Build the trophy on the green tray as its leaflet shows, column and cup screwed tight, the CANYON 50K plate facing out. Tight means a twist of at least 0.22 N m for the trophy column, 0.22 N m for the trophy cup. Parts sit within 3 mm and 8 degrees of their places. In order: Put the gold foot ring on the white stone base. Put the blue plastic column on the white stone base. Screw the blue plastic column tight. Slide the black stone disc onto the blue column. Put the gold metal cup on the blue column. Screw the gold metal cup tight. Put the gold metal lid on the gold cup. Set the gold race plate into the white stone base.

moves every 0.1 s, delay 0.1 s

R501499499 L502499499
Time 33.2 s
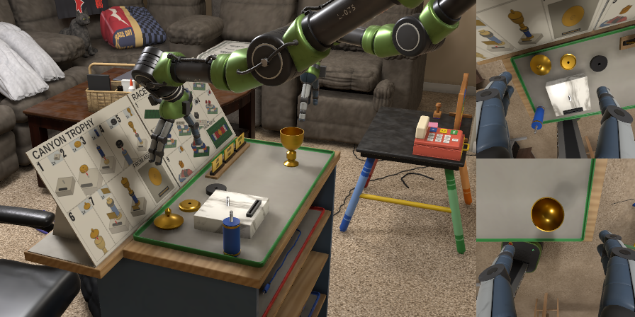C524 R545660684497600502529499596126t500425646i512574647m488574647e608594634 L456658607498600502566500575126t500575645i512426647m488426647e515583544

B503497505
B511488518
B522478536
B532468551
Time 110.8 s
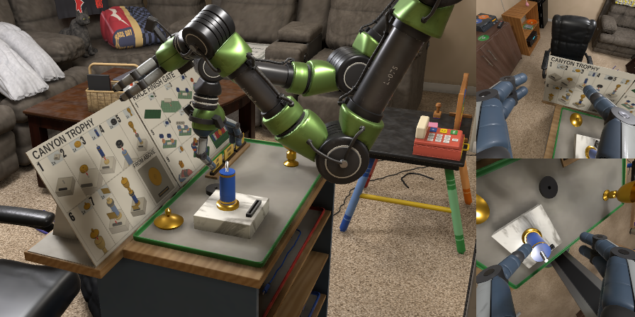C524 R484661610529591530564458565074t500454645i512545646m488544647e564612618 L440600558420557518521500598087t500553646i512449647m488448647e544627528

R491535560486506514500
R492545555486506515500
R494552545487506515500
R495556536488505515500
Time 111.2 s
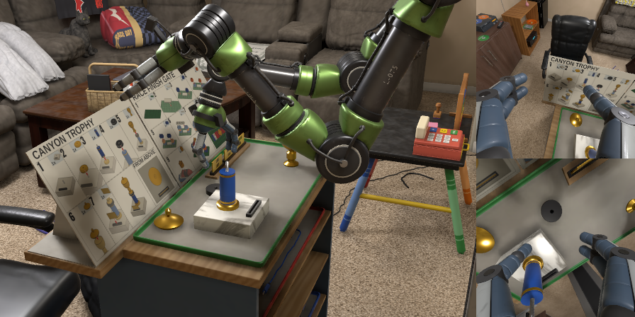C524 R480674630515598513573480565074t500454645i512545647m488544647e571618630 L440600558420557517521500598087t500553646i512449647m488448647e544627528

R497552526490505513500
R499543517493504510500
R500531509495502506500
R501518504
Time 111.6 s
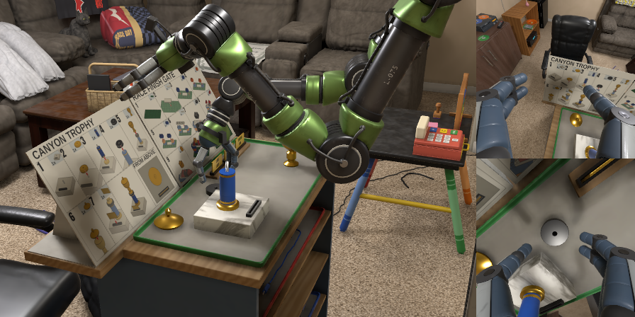C524 R479692639501600501578498562074t500454645i512545647m488544647e577622636 L440600558420557517521500598087t500553646i512449647m488448647e544627528

R501509502
R501503500500500501500
R501500500
hold
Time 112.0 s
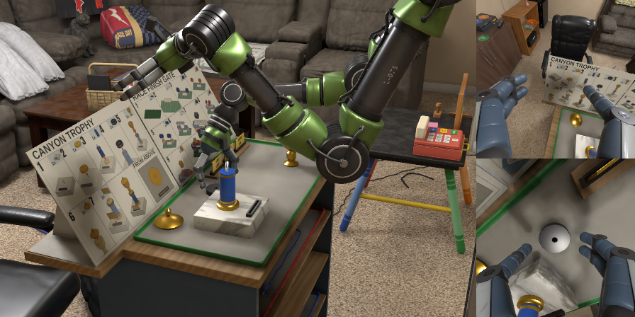C524 R479695639500600500578500562074t500454645i512545647m488544647e577622636 L440600558420557517521500598087t500553646i512449647m488448647e544627528

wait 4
R501499500
hold
hold
R500502500
R500505499
R500510499
R501513500
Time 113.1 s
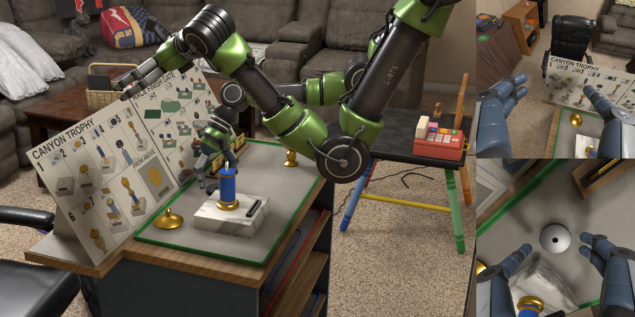C524 R478696639500600500578500562074t500454645i512545647m488544647e576621636 L440600558420557517521500598087t500553646i512449647m488448647e544627528

R501514500
R501512500
R501509500
R501505500
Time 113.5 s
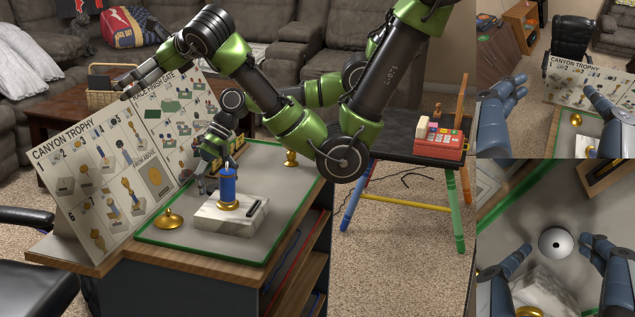C524 R478700639500600500578500562074t500454645i512545647m488544647e574620637 L440600558420557517521500598087t500553646i512449647m488448647e544627528

hold
R501501500
hold
hold
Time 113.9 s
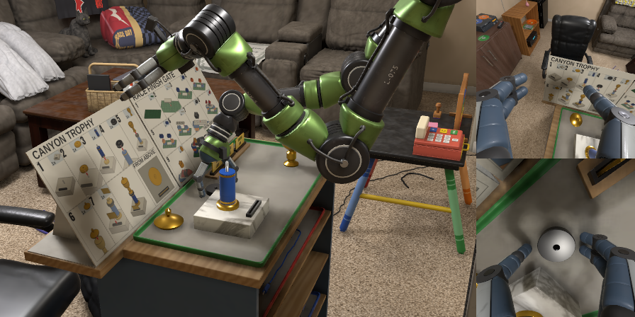C524 R478701638500600500578500562074t500454645i512545646m488545647e574620637 L440600558420557517521500598087t500553646i512449647m488448647e544627528

Rt500505500i500496500m500496500
Ri500495500m500495500
Rt500505500
Rt500505500i500495500m500495500
Rt500505500i500495500m500495500
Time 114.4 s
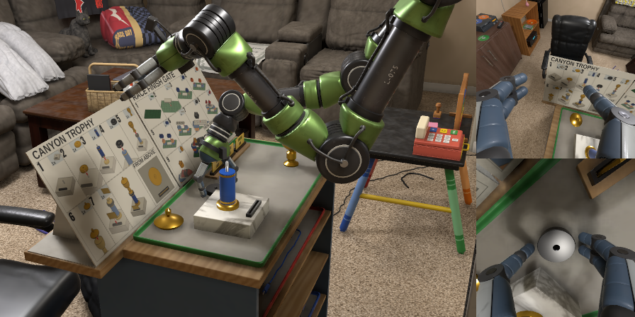C524 R478701639500600501578499562066t500459645i512542646m488543646e574620637 L440600558420557517521500598087t500553646i512449647m488448647e544627528

Rt500505500i500495500m500495500
Rt500505500i500495500m500495500
Rt500505500i500495500m500495500
R502501500t500505500i500495500m500495500
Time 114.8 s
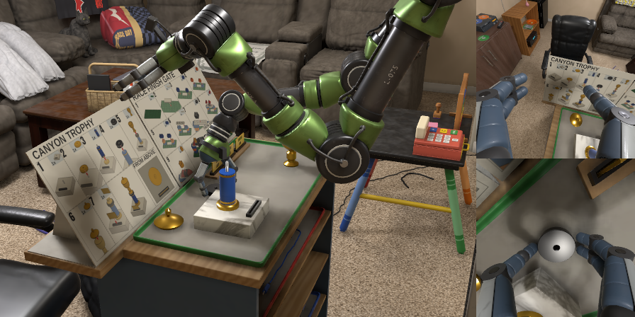C524 R478701639500600500578500562057t500465645i512538646m488539646e574620637 L440600558420557517521500598087t500553646i512449647m488448647e544627528

Rt500505500i500495500m500495500
Rt500499500i500495500m500495500
Ri500500501m500495500
Rm500495500
Ri500501500m500495500
Rt500504500i500497500m500498500
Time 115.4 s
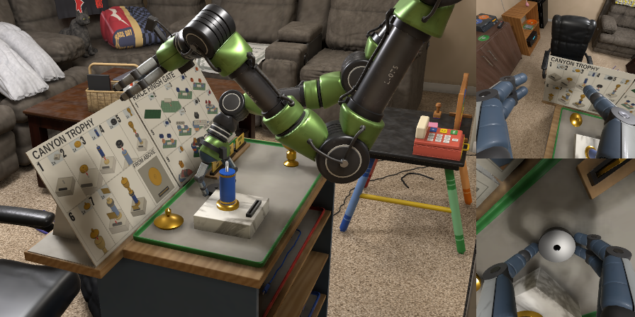C524 R478701639500600501578500562054t500465645i512536647m488535647e574620637 L440600558420557517521500598087t500553646i512449647m488448647e544627528

Rt500510498i500492499m500494499
Rt500516496i500487498m500489498
Rt500517496i500487498m500487498
Ri500486498m500486498
R502499500
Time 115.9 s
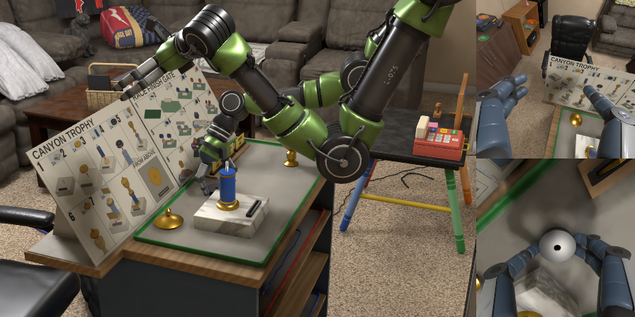C524 R478701639500600501578500562050t500468645i512535646m488535646e574620637 L440600558420557517521500598087t500553646i512449647m488448647e544627528

R502496500
R502488499
R501479498500499500500
R502466495500497500500
R504456491500495500500
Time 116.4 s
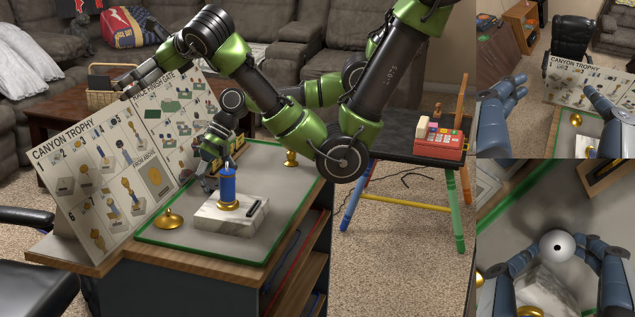C524 R478697638500600500578500563050t500468645i512535646m488534647e576621636 L440600558420557517521500598087t500553646i512449647m488448647e544627528

R505445485500492500500
R507439479500490500500
R508437471500488500500
R510439464500488500500
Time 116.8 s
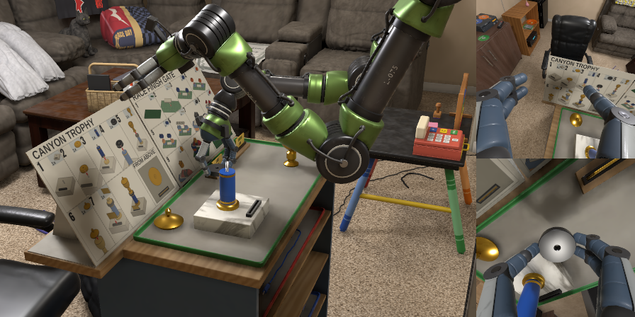C524 R479681634500600500573500569050t500468645i512535646m488534647e579623635 L440600558420557517521500598087t500553646i512449647m488448647e544627528

R512446455500488499500
R514454449499488499500
R515466445499488499500
R515477446499489500500
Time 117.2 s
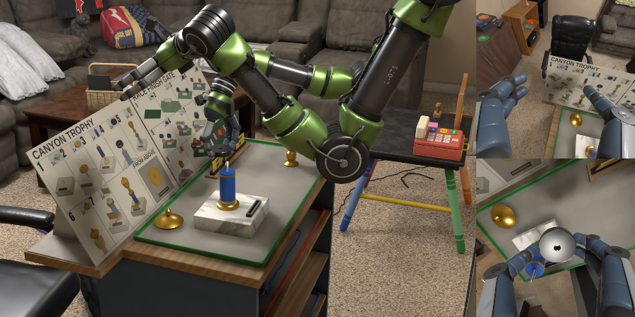C524 R483661617500600500561500579050t500468645i512535646m488534647e579623629 L440600558420557517521500598087t500553646i512449647m488448647e544627528

R513489455500492500500
R510497466500494500500
R506501481
R504502491
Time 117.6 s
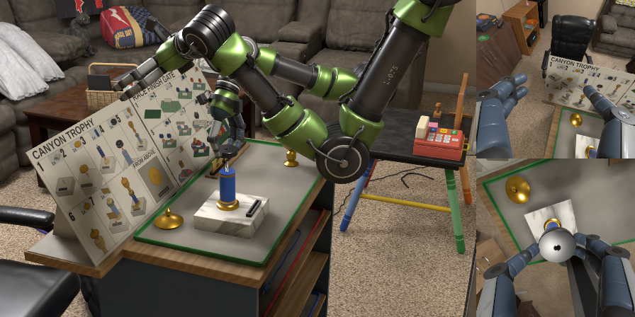C524 R486657603499600501553500584050t500468645i512535646m488534647e580623625 L440600558420557517521500598087t500553646i512449647m488448647e544627528

R502502498
hold
hold
hold
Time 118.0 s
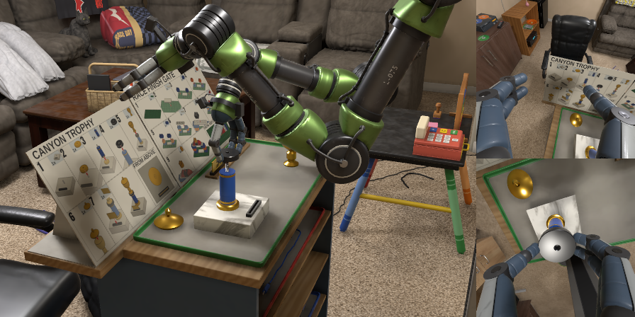C524 R487658601500600500552500585050t500468645i512535646m488534647e580624625 L440600558420557517521500598087t500553646i512449647m488448647e544627528

hold
R501500500
R501501500
R500503500
R500505499
R500506500
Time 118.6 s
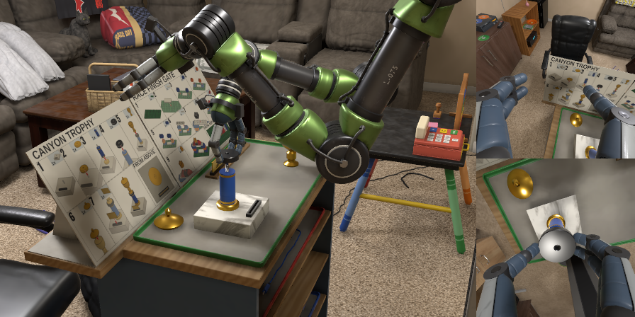C524 R487659601500600500552500585050t500468645i512535646m488534647e580624624 L440600558420557517521500598087t500553646i512449647m488448647e544627528

R501507500
R501506500
R502505500
hold
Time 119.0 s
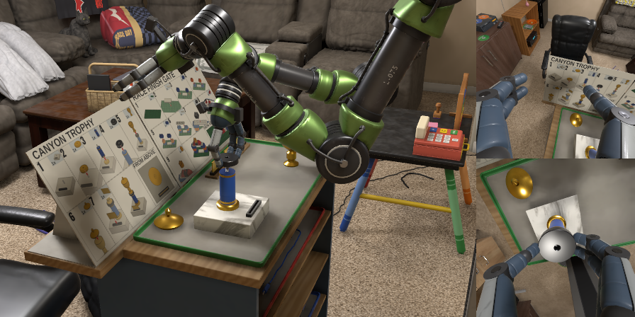C524 R486661600500600500552500585050t500468645i512535646m488534647e580624624 L440600558420557517521500598087t500553646i512449647m488448647e544627528

hold
hold
R501499501
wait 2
R501501500
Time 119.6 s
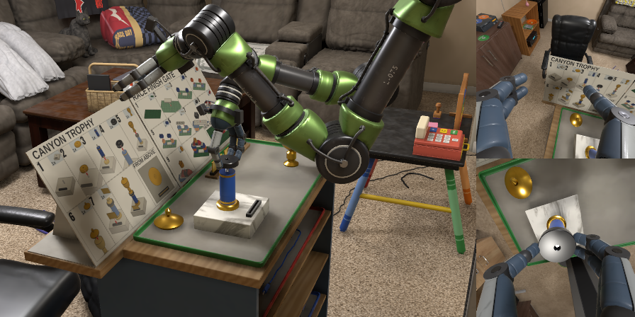C524 R486662600500600500552500585050t500468645i512535646m488534647e580624624 L440600558420557517521500598087t500553646i512449647m488448647e544627528

R501503500
R502505500
R502507501
R501509501
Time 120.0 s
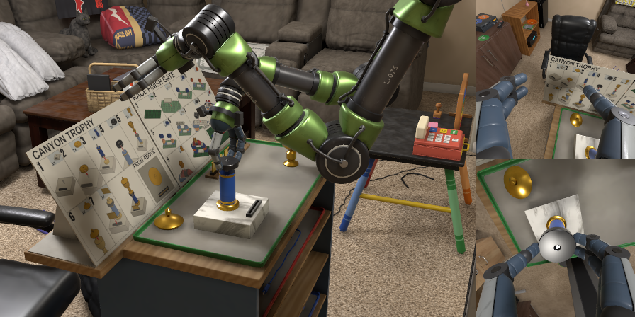C524 R487664600500600500552500585050t500468645i512535646m488534647e581624625 L440600558420557517521500598087t500553646i512449647m488448647e544627528

R501509501
R501508500
R502505500
R501503500
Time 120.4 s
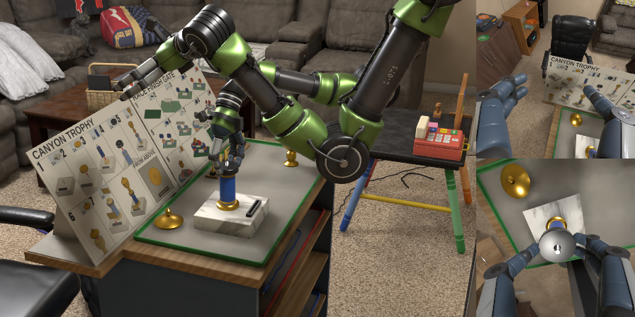C524 R486667600500600500552500585050t500468645i512535646m488534647e581624625 L440600558420557517521500598087t500553646i512449647m488448647e544627528

hold
hold
hold
Rt500511498i500489498m500489498 Lt500496500i500504500m500503500
Rt500504500i500496500m500496500 Lt500488500i500512500m500511500
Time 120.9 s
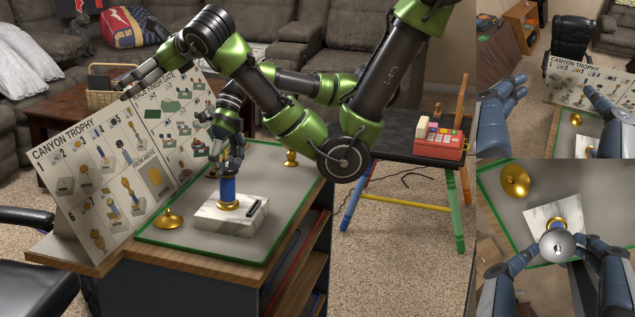C524 R486667600500600501552500585050t500468645i512535646m488534647e581624624 L440600558420557517521500598087t500552646i512449647m488448647e544627528

Rt500499500i500501500m500501500
Rt500498500i500502500m500502500 Lt500488500i500512500m500511500
Rt500497500i500504500m500503500 Lt500488500i500512500m500512500
Rt500496500i500504500m500504500 Lt500488500i500512500m500512500
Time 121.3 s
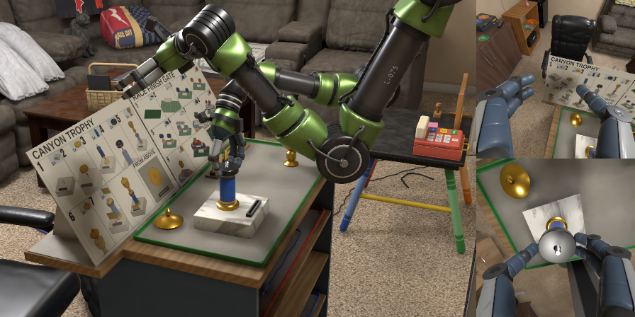C524 R486668600500600500552500585054t500465645i512537647m488537647e581624625 L440600558420557517521500598059t500538646i512463647m488461647e544627528

Rt500487500i500512500m500512500 Lt500488500i500512500m500512500
Rt500483500i500515500m500515500 Lt500499500i500501500m500501500
Ri500512500m500512500 Lt500494499i500505499m500505499
Lt500496500i500504500m500504500
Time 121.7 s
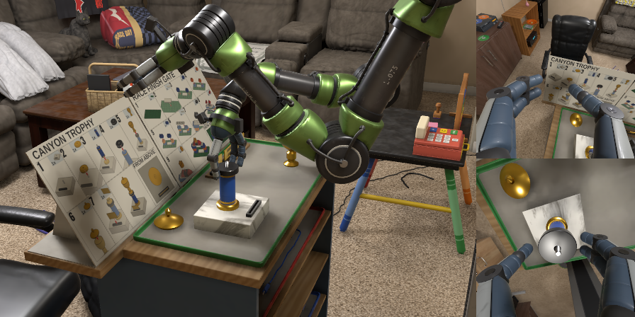C524 R486668600500600500552500585083t500450645i512550647m488550647e581624625 L440600558420557517521500598043t500530646i512471647m488469647e544627528

Lt500495499i500504499m500505499
Lt500490497i500508498m500508498
Lt500498500i500501500m500501500
Lt500494498i500505499m500505499
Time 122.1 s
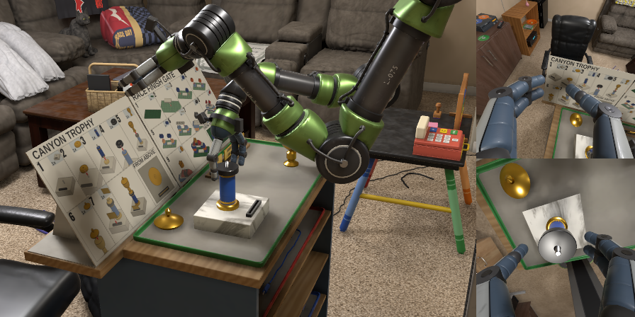C524 R486668600500600500552500585087t500448645i512552647m488552647e581624625 L440600558420557517521500598027t500521644i512478645m488476645e544627528

Lt500504502i500498501m500500501
Li500499501
R502498501 Lm500499501
R502496501
R502492501
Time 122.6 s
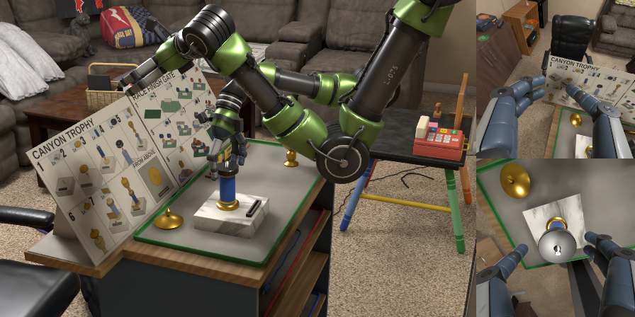C524 R486667600500600500552500585087t500448645i512552647m488552647e581624625 L440600558420557517521500598031t500525646i512476647m488476646e544627528

R503486503
R505480508500501500500
R511477518500503500500
R517476530500506500500
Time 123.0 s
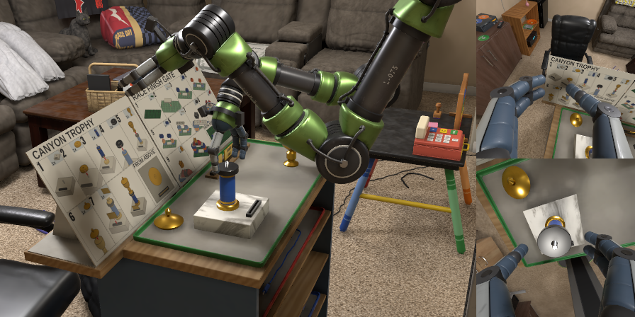C524 R488662603500600500553500585087t500448645i512552647m488552647e582625625 L440600558420557517521500598032t500525646i512476647m488476647e544627528

R526479544500508500500
R532484555500509499500
R535489561500510499500
R536493564500511499500
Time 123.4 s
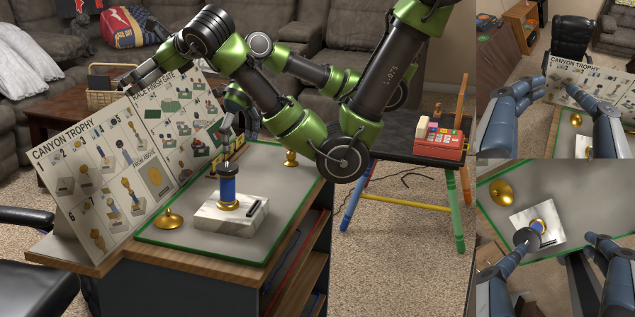C524 R497655619500600500562500579087t500447645i512552647m488552647e590628630 L440600558420557517521500598032t500525646i512476647m488476647e544627528

R537498564500511500500
R537501564500511500500
R537504564501511500500
R536506565501511499500
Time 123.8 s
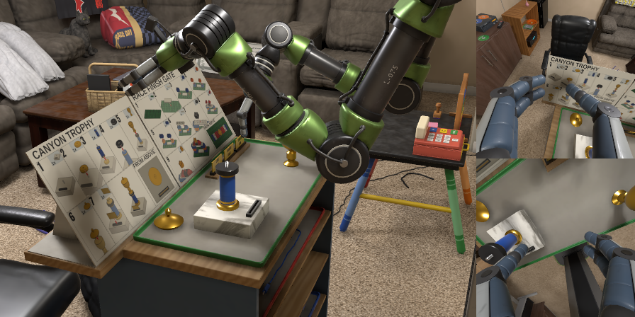C524 R510655641499600499572501570087t500447645i512552647m488552647e602631634 L440600558420557517521500598032t500525646i512476647m488476647e544627528

R536509564501511499500
R536511564500511499500
R536515563501511500500
R535518561501511500500
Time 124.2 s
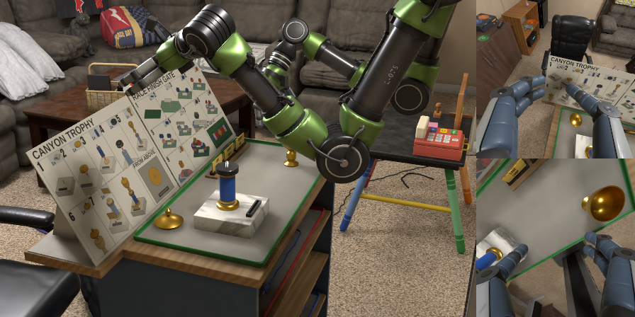C524 R523659663500600499580501560087t500447645i512552647m488552647e609633636 L440600558420557517521500598032t500525646i512476647m488476647e544626528

R533521556501511500500
R529523550501510499500
R522522538501507499500
R515520525501505500500
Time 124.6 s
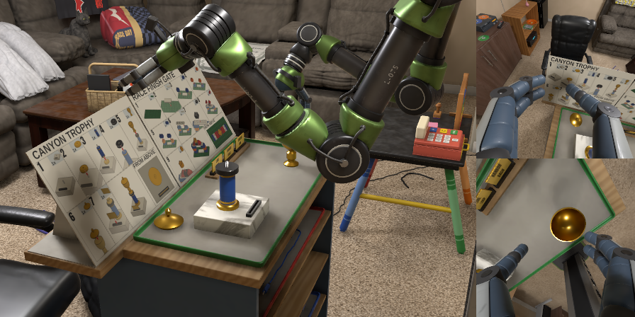C524 R532666679500600499586500550087t500447645i512552647m488552647e613633637 L440600558420557517521500598032t500525646i512476647m488476647e544626528

R508514513
R504509505
hold
R501501500
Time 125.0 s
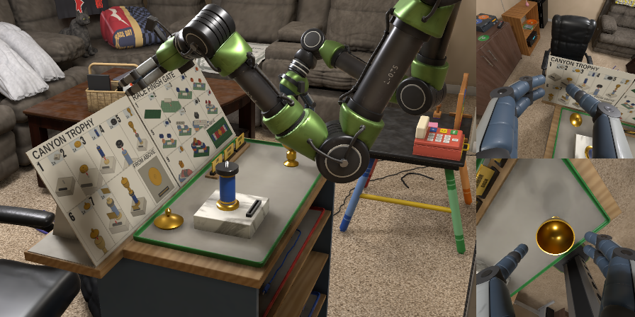C524 R535671684500600500588500548087t500447645i512552647m488552647e614633637 L440600558420557517521500598032t500525646i512476647m488476647e544626528

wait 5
L501499499
hold
hold
R501503500 L501499499
R501507500
R501514499
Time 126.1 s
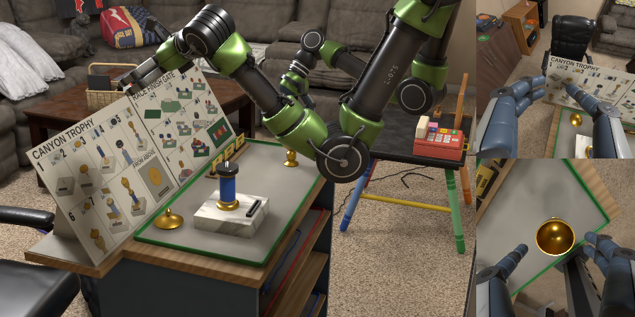C524 R535671684500600500588500548087t500447645i512552647m488552647e614633637 L440600558420557517521500598032t500525646i512476647m488476647e544626528

R501519499
R500520499
R500518500500500500500
R501513500
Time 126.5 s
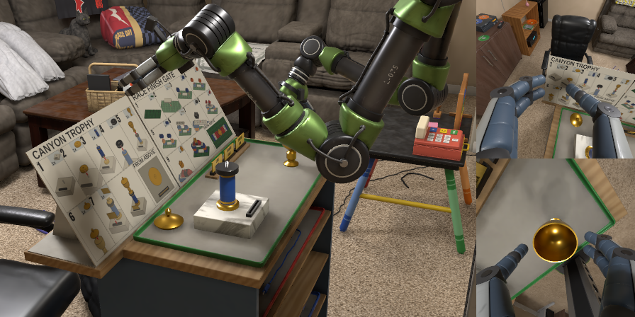C524 R535677684500600500588500548087t500447645i512552647m488552647e615633636 L440599558420557517521500598032t500525646i512476647m488476647e544626528

R501508500
hold
hold
hold
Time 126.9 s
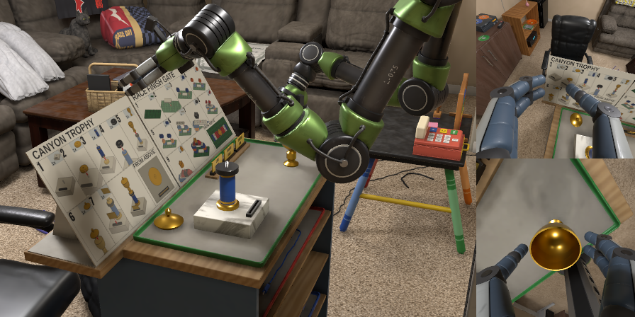C524 R535680684500600500588500548087t500447645i512552647m488552647e615633636 L440599558420557517521500598032t500525646i512476647m488476647e544626528

Rt500505501i500496500m500496500
Rt500506501i500495500
Rt500506500m500495500
Rt500504500i500495500m500495500
Rt500504500i500495500m500495500
